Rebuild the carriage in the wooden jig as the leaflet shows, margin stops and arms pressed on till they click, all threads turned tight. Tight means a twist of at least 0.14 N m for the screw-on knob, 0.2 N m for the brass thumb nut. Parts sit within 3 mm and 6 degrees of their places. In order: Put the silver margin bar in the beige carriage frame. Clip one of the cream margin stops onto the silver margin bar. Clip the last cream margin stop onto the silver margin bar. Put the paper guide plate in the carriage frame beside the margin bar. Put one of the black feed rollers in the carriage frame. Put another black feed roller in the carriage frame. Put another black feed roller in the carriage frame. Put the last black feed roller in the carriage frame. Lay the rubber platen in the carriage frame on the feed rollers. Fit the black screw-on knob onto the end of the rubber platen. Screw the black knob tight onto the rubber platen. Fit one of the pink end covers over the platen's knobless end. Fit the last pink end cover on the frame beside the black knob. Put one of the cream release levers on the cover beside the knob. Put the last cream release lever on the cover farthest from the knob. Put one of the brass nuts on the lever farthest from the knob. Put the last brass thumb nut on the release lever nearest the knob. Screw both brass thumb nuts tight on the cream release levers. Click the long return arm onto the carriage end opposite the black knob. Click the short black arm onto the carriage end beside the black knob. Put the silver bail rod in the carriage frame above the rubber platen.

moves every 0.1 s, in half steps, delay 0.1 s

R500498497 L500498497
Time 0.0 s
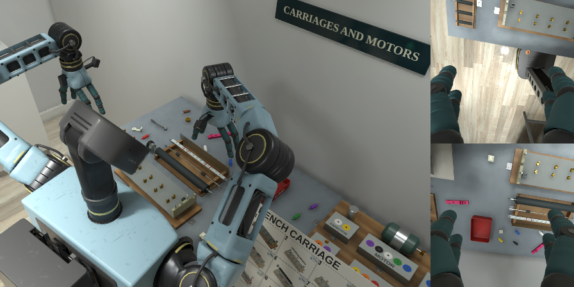C541 R505676457500600500418500557112t519434631i519566631m481566631r481434631e528622384 L402663481500600500582500443112t519566631i519434631m481434631r481566631e352623426

L500500497500498500500
L499506498499492496500
L496518498496480493500e484526509
L497532500492464485500e473548518
L500550500486450481500e466570527
R500500497 L514564501480438477500e465588536
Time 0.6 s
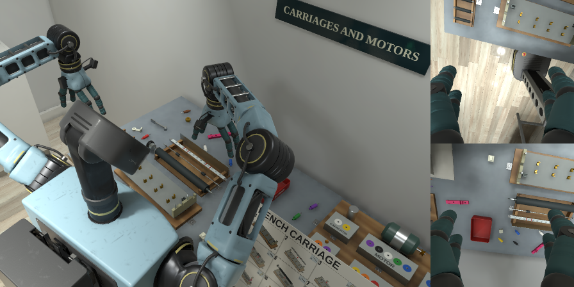C541 R505676457500600500418500557112t519434631i519566631m481566631r481434631e528622384 L402666481504600498587496451112t519566631i519434631m481434631r481566631e349627427

L533578498475430477500e473604548
R502500496 L561584494467426478500e484620564
L592586486461424483500e503626580
L624580474458428492500e528620595
L649568460457434503500e555606606
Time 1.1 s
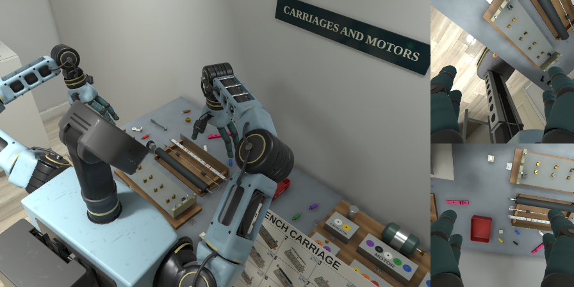C541 R505676457500600500418500557112t519434631i519566631m481566631r481434631e528622384 L410682481525596486597475501112t519566631i519434631m481434631r481566631e344649437

Re498502504 L667552444461440513500e582586612
Re498502504 L672536429469444522500e605560610
L667522415481448530500e621528604
L651514405493450535500e631498592
Re497502503 L630510405505452536500e631474574
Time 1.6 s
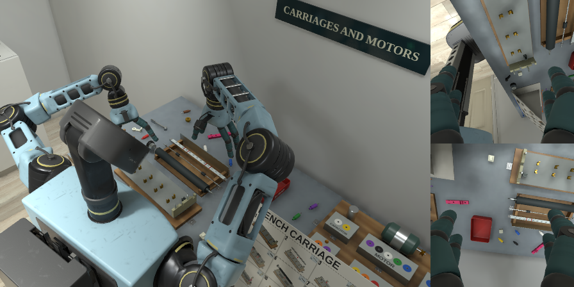C541 R505676457500600500418500557112t519434631i519566631m481566631r481434631e529622384 L444693470525593472588491548112t519566631i519434631m481434631r481566631e362666460

L605508411515454535500e628452555
L580508422523458533500e616442539
L558510436527462527500e600440524
L539510450527466522500e584444511
L525508465523472514500e562456504
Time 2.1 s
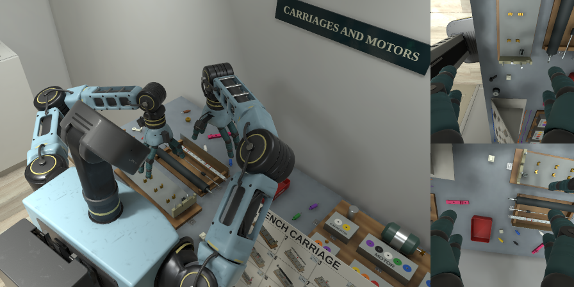C541 R505676457500600500418500557112t519434631i519566631m481566631r481434631e528622384 L466696452505599490566504575112t519566631i519434631m481434631r481566631e391655472

L514506477516480510500e543468500
L508502488510490505500
L503500495504496502500
hold
hold
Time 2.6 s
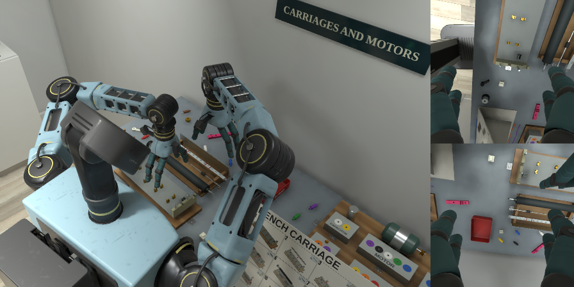C541 R505676457500600500418500557112t519434631i519566631m481566631r481434631e528622384 L469697449500600500558500582112t519566631i519434631m481434631r481566631e397650472

hold
hold
hold
L500498494
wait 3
R526520496503482503500t500507500i500493500m500493500r500507500
R556544494504462505500t500512500i500488500m500488500r500512500
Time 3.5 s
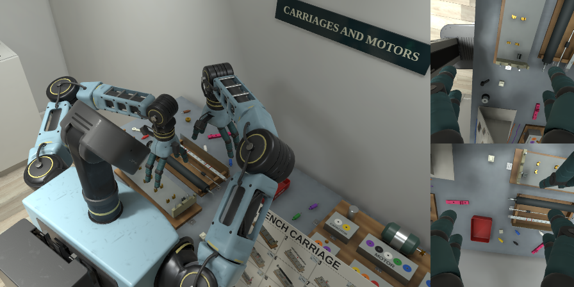C541 R505676457500600500418500557112t519434631i519566631m481566631r481434631e528622384 L469697448500600500558500582112t519566631i519434631m481434631r481566631e397650472

R586568491507436508500t500511500i500489500m500489500r500511500
R600578490508418509500t500511499i500489499m500489499r500511499
R603580490509406511500t500511500i500489500m500489500r500511500
R598578491512402511500t500511500i500489500m500489500r500511500
R594576492515400508500t500512500i500488500m500488500r500512500
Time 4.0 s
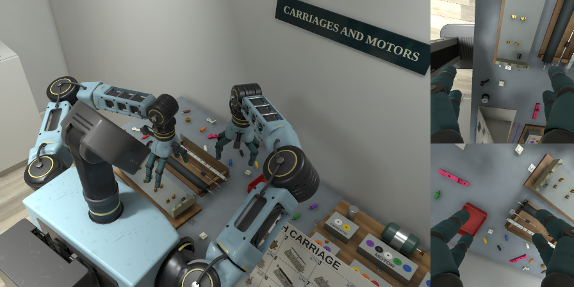C541 R523690456492600503401492510079t519453631i519548631m481548631r481452631e542630380 L469697448500600500558500582112t519566631i519434631m481434631r481566631e396650472

R593576491518400508500t500512500i500489500m500489500r500511500
R593576491521400506500t500512500i500489500m500489500r500511500
R594576489521402506500t500511500i500488500m500488500r500512500
R598580491524402503500t500505500i500490500m500490500r500510500
R601582491524406503500t500504500i500495500m500495500r500505500
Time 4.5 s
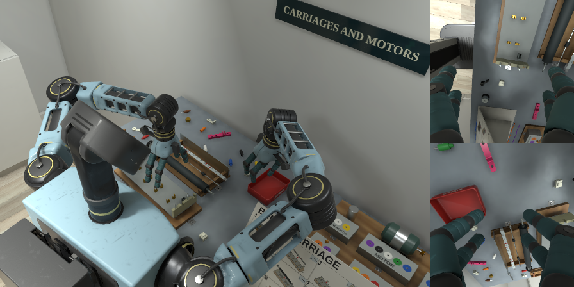C541 R544708455482598508425491435043t519471631i519531631m481531631r481469631e556648374 L469697448500600500558500582112t519566631i519434631m481434631r481566631e396650472

R596578491524418503500t500504499i500494499m500494499r500506499
R584568493520434501500t500513497i500482495m500482495r500518495
R556544494513460499500t500501500i500499500m500499500r500501500
R526520496507480499500t500497501
hold
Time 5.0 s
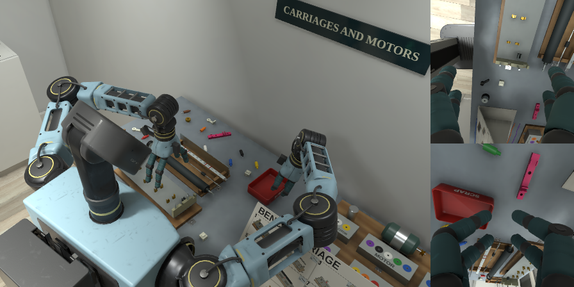C541 R560721454476596510459499409027t519478630i519521630m481521630r481479630e558658373 L469697448500600500558500582112t519566631i519434631m481434631r481566631e396650472

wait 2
Rt500499500
R499500498
hold
R497498497
hold
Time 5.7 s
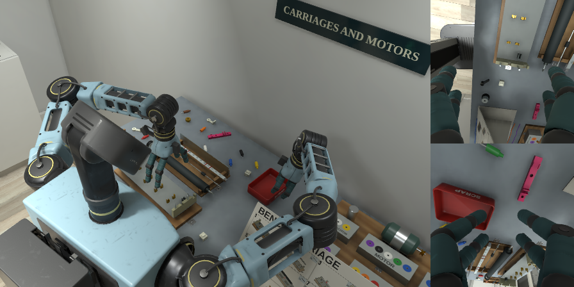C541 R560721454476596511460500408038t519473631i519527631m481527631r481473631e558658373 L469697448500600500558500582112t519566631i519434631m481434631r481566631e397650472

hold
hold
hold
B502505498
B506515495
B511527492
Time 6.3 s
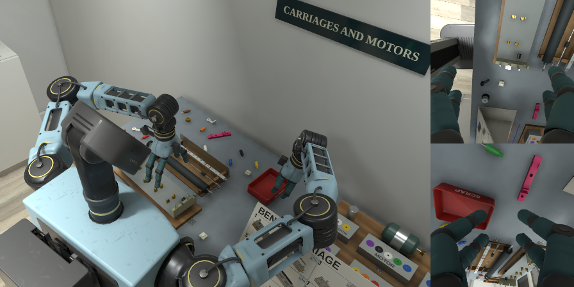C541 R560721454476596511460500409038t519473631i519527631m481527631r481473631e558658373 L469697449500600500558500582112t519566631i519434631m481434631r481566631e396650472

B515537489
B519546486
B522554483
B524560481
B526564480
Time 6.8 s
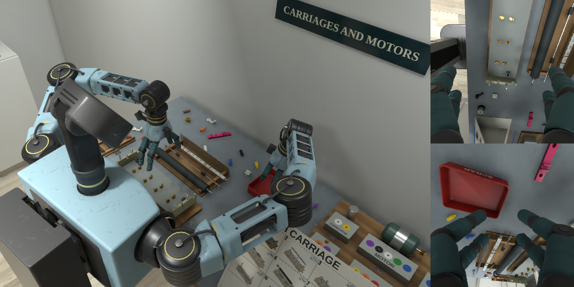C541 R551721469477596512455500411038t519473631i519527631m481527631r481473631e547658386 L460697468500600500562500579112t519566631i519434631m481434631r481566631e390650492

B527565479
B527565479
R497500500 B526562480
B524558482
B521551484
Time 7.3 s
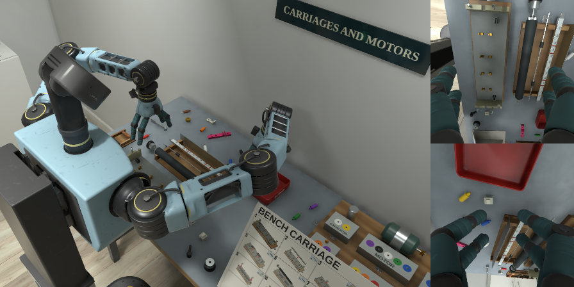C541 R540721491478597513449500414038t519473631i519527631m481527631r481473631e531658408 L450697497500600500567500574112t519566631i519434631m481434631r481566631e382650526

B517544486
B514535489
B510524493
B505512496
hold
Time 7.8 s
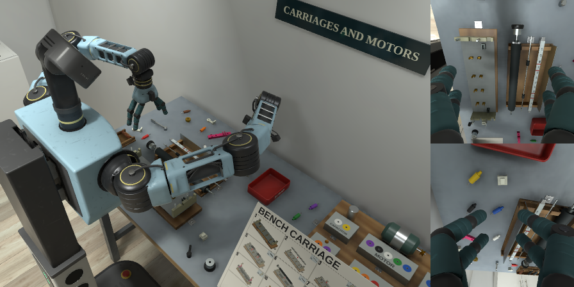C541 R535721504478597514446500416038t519473631i519527631m481527631r481473631e521658423 L444697514500600499570500571112t519566631i519434631m481434631r481566631e377650547

hold
hold
hold
hold
L520522504503500497500t500493500i500507500m500507500r500493500
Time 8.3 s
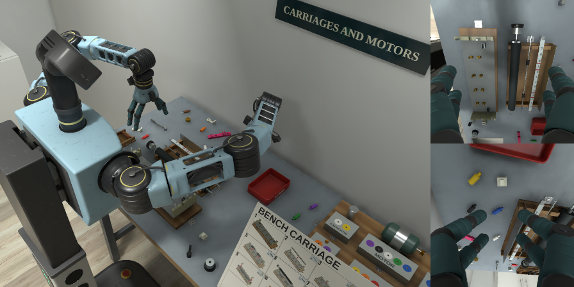C541 R535721503478596515445500416038t519473631i519527631m481527631r481473631e521658424 L445697513500600500570500571112t519566631i519434631m481434631r481566631e377650548

L547544500505500494500t500488500i500512500m500512500r500488500
L574568498509500492500t500488500i500512500m500512500r500488500
L588582500512500489500t500489500i500511500m500511500r500489500
L597590502513500487500t500489500i500511500m500511500r500489500
L600594501515500484500t500489500i500511500m500511500r500489500
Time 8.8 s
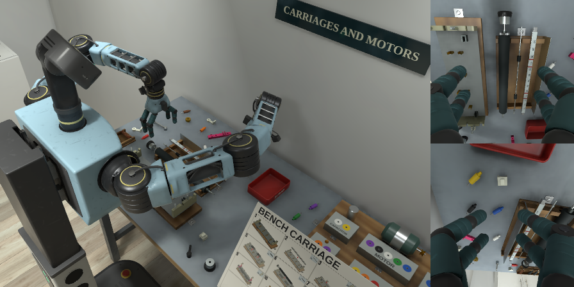C541 R535721503478597514445500416038t519473631i519527631m481527631r481473631e521658424 L457708513504600504570494571086t519551631i519448631m481448631r481552631e386653548

L600594501517500483500t500489500i500511500m500511500r500489500
L598594500515500481500t500489500i500511500m500511500r500489500
L598594500515500481500t500489500i500511500m500511500r500489500
L592596501514500483500t500488500i500511500m500511500r500489500
L577592501511502486500t500488500i500512500m500512500r500488500
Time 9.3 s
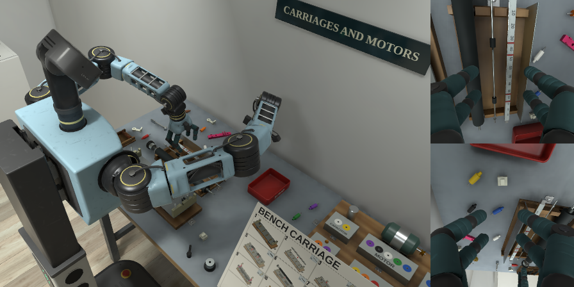C541 R535721503478597514445500416038t519473631i519527631m481527631r481473631e521658424 L478728514514598515568480570053t519533631i519464632m481464632r481536631e402661543

L554584500509502489500t500489500i500512500m500512500r500488500e543538473
L528556500t500494500i500506500m500506500r500493500
L511528499i500506499m500506499r500494499
Lt500496498i500506498m500506498r500494498
Lt500490496i500515495m500515495r500485495
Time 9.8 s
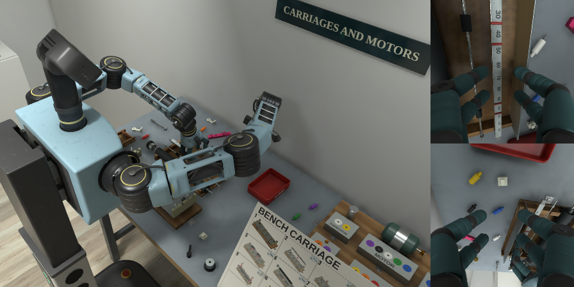C541 R535721503478596514445500416038t519473631i519527631m481527631r481473631e521658424 L488741515519596519568473568029t519522631i519476631m481476631r481524631e411668538

Lt500497499i500504499m500504499r500496499
L497500500t500503501i500498501m500498501r500502501
hold
hold
L496500502
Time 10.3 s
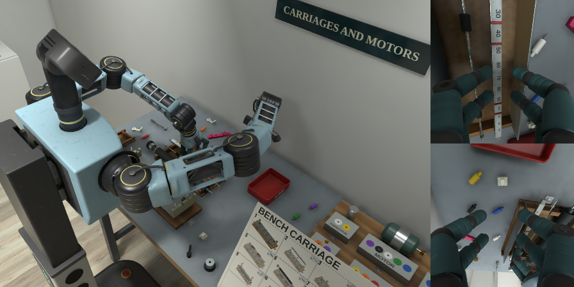C541 R535721503478596514445500416038t519473631i519527631m481527631r481473631e521658424 L488742515519596519568473568024t519520631i519480631m481480631r481520631e411668538

hold
hold
hold
R497526497 L498516496t500496500i500504500m500504500r500496500
R498556499 L498532493500498500500
R498588499 L498538493t500496500i500504500m500504500
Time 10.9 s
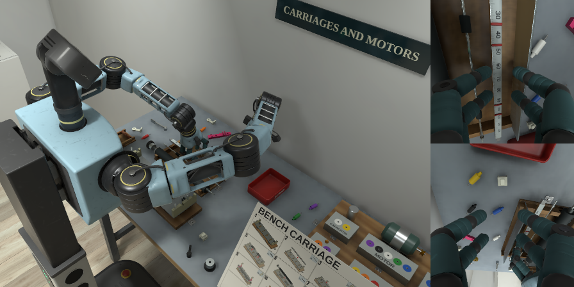C541 R535722503478596515445500416038t519473631i519527631m481527631r481473631e521658424 L488742515520596519568473568024t519520631i519480631m481480631r481520631e411669538

R500604500 L498530496t500496500i500504500m500504500r500496500
R497602500 L498516499t500496500i500504500m500504500r500496500
R497590497 Lt500496500i500504500m500504500r500496500
R496558499 L496502499t500501500i500504500m500504500r500496500
Lt500499500i500501500m500501500r500499500
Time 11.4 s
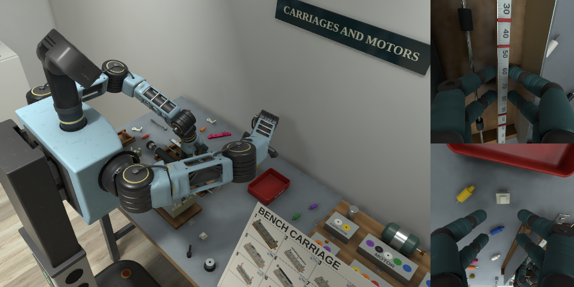C541 R536742503478596514445500416038t519473631i519527631m481527631r481473631e520668427 L488748514519596519567473569013t519514631i519485631m481485631r481515631e412671537

Lt500492497i500511496m500511496r500488496
Lt500483492i500521489m500522489r500477488
R497498497 Lt500479489i500529483m500529483r500470482
Lt500481490r500472483
R497498497498500499500 L498488499t500482491r500473484
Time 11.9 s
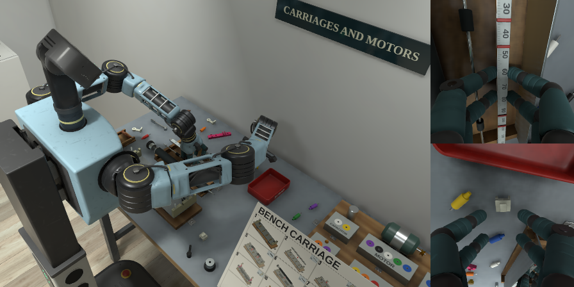C541 R535745503478596514445500416038t519473631i519527631m481527631r481473631e519670427 L488748514519596519567473569008t519512630i519488630m481487630r481512630e412672537

L495472496
L487452487
L473440476
L450440451
L429448429
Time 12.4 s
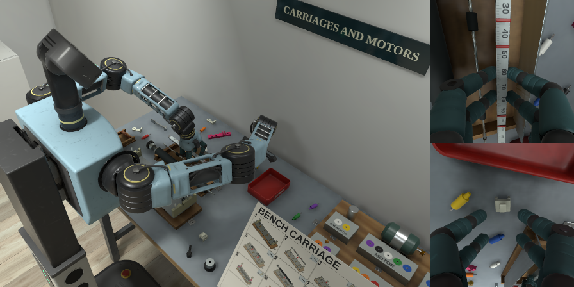C541 R535745503478597514445500416038t519473631i519527631m481527631r481473631e519670428 L486742513519596519567473569008t519512629i519488630m481487630r481511630e411669538

L416456413e490472510
L410462408
L407466405
L410474408
L423492421
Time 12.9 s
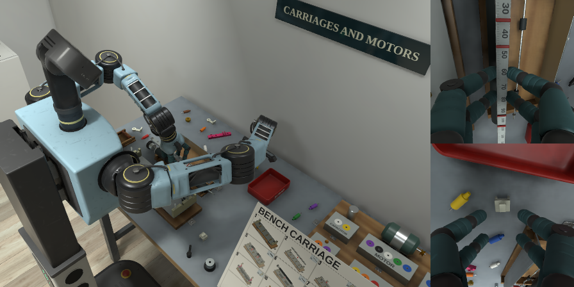C541 R535745503478597514445500416038t519473631i519527631m481527631r481473631e519670428 L470733496520596520567472569008t519512629i519488630m481487630r481511630e408663540

L440512441
L464518465
L483512483
Lt500483492m500529483r500474485
hold
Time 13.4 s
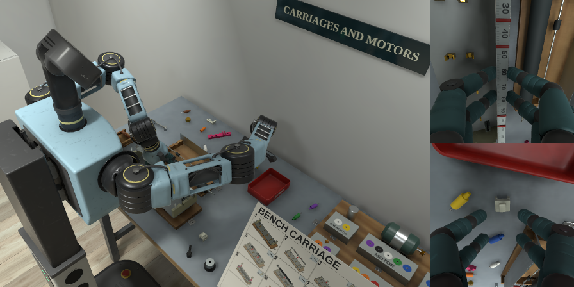C541 R535745503478597514445500416038t519473631i519527631m481527631r481473631e519670428 L459734485519596520567472569008t519512629i519488630m481487630r481511630e411665538

hold
hold
hold
hold
R497496497 L498498499
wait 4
L498500499495500506500
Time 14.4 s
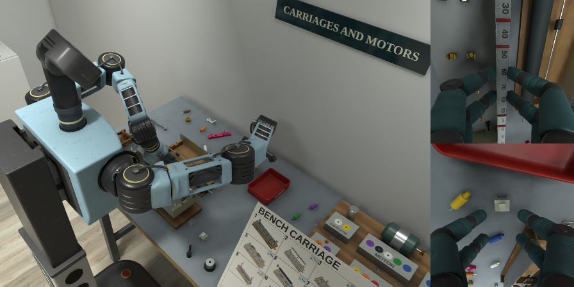C541 R535745503478597514445500416038t519473631i519527631m481527631r481473631e519670427 L459734485519596519567473569008t519512629i519488630m481487630r481511630e411665538

L499502502487500513500
L500502503482500519500
L501504506479500519500
L500502503486500514500
L499502502t500484493i500529482m500529482
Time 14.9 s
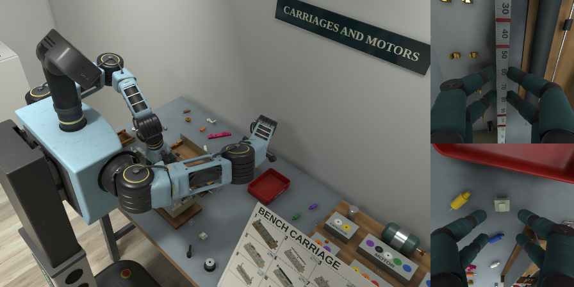C541 R535745503478597514445500416038t519473631i519527631m481527631r481473631e519670427 L459734485509599510569487571008t519512629i519488630m481487630r481511630e408667540

L498504499
L498508499
L498510499
L497510500
L497510500
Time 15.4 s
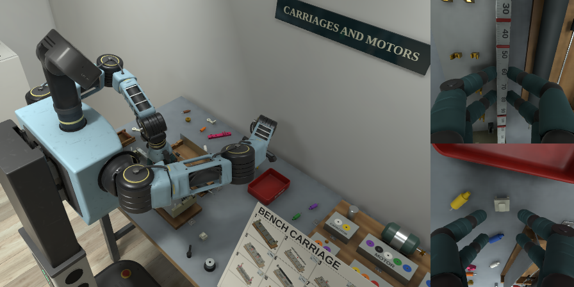C541 R535745503478597514445500416038t519473631i519527631m481527631r481473631e519670427 L459736485507599508569489571008t519512630i519488630m481488630r481511630e409667540

L497510500
L498512499
L498496499
hold
hold
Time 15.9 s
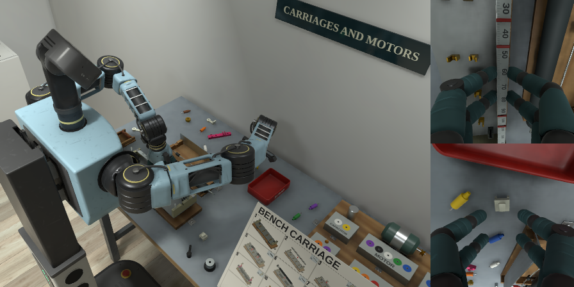C541 R535745503478597514445500416038t519473631i519527631m481527631r481473631e519670427 L459738485507599508569489571008t519512630i519488630m481488630r481512630e409668539

hold
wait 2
L498500499
L498504499497500500500
L498508499
L497510500
